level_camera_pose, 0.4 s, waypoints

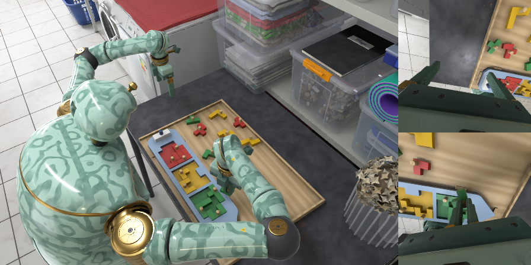R 34 912 568, 0 100 0, 81 0 -58, 10. L -200 844 1035, 0 100 0, 51 0 -86, 110. Base. Camera 1014, -5 74 67, 100 7 0
R508728392500600500581500442010 L450711509500600500551500414110 B500500500

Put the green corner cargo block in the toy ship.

R486729390499600500561500421000
